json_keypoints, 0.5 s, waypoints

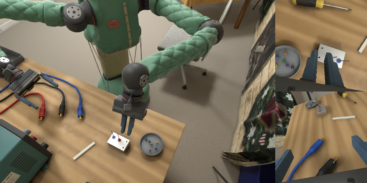R 533 -515 130, 73 54 -42, 57 -82 -8, 110. L 836 -282 119, 35 -40 -85, -76 -65 0, 14. Camera 1109 -354 704, -56 26 -79, 46 89 -4
{"right": {"points": [445.7, -579.6, 180.7, 496.4, -461.2, 135.5, 570.0, -567.9, 125.4]}, "left": {"points": [793.9, -234.2, 221.0, 823.0, -293.4, 119.4, 848.7, -271.3, 119.5]}}

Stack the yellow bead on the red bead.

{"right": {"points": [445.6, -579.4, 180.8, 496.3, -461.1, 135.5, 569.8, -567.8, 125.6]}, "left": {"points": [856.8, -148.2, 164.2, 873.3, -204.1, 57.9, 901.5, -185.4, 57.8]}}
